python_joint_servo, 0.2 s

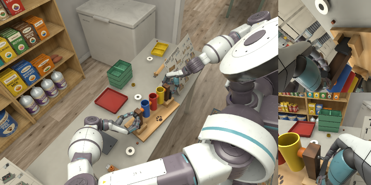R joints 108 87 -122 141 -152 42 -80, 465 -257 935, 1 44 -90, 98 -18 -7, 32, tips 22 22 153, 22 93 155, 9 56 78. L joints 102 49 -113 96 -22 78 -49, 528 77 982, -20 -98 0, 85 -18 49, 18, tips 21 -36 153, 34 -74 154, 9 -76 155. Torso joints 508. Base. Camera 138 541 1907, 38 -53 -76, -84 -53 -6
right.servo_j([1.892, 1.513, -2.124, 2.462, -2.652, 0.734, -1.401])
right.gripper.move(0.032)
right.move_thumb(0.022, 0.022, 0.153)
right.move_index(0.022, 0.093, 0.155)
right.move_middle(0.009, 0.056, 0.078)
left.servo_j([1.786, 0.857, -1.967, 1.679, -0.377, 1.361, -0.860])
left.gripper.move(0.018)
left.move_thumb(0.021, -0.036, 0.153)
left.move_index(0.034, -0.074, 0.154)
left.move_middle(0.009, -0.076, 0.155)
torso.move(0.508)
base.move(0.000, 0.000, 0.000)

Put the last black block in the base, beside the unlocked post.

right.servo_j([1.890, 1.508, -2.122, 2.456, -2.653, 0.738, -1.405])
right.gripper.move(0.017)
right.move_thumb(0.023, 0.038, 0.150)
right.move_index(0.024, 0.076, 0.152)
left.gripper.move(0.003)
left.move_thumb(0.023, -0.056, 0.147)
left.move_index(0.032, -0.065, 0.151)
left.move_middle(0.008, -0.065, 0.150)
